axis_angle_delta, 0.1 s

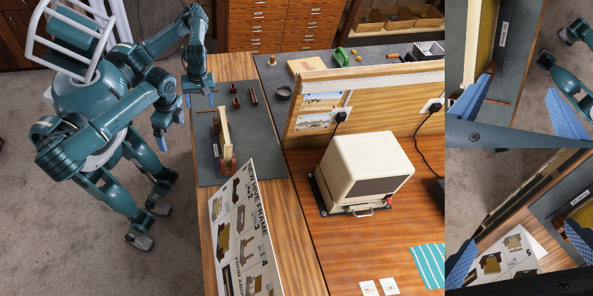R 388 -80 334, 0 0 -100, 0 100 0, 110. L 391 127 279, 0 0 -100, -88 -47 0, 70. Base. Camera 745 -588 1045, -21 57 -79, 94 35 0

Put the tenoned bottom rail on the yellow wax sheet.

done
